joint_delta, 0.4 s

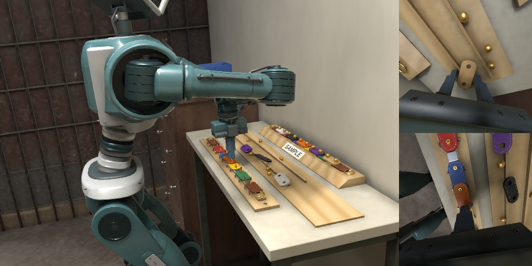R joints 82 8 -103 107 -103 80 11, 319 37 852, 2 0 -100, 100 0 2, 0. L joints 91 71 -118 93 -99 50 -111, 476 433 826, 26 1 -97, -65 74 -17, 42. Torso joints 393. Base. Camera -9 -1038 1283, 20 94 -29, 97 -23 -9

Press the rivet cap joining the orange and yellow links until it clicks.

R498501498498502499497500 L500499501498501500499460 T499 B500500500
